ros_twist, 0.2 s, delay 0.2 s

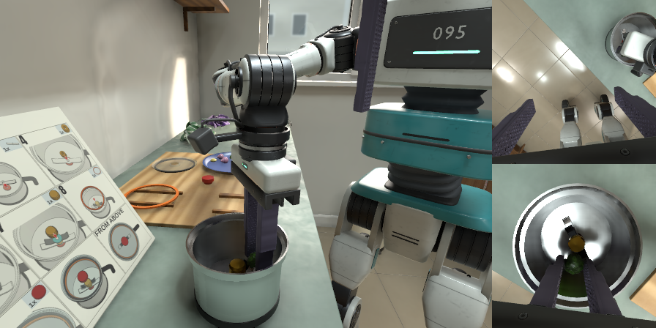R 512 -130 60, 0 0 -100, -46 -89 0, 33. L 465 45 301, 0 0 -100, 0 -100 0, 128. Base. Camera 786 82 334, -71 -62 -33, -66 75 1

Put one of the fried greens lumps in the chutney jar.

right_twist: {linear: {x: 0.000, y: 0.000, z: 0.000}, angular: {x: 0.00, y: 0.00, z: 0.00}}
right_gripper: {position: 0.042}
left_twist: {linear: {x: 0.000, y: 0.000, z: 0.000}, angular: {x: 0.00, y: 0.00, z: 0.00}}
left_gripper: {position: 0.128}
cmd_vel: {linear: {x: 0.000, y: 0.000}, angular: {z: 0.00}}
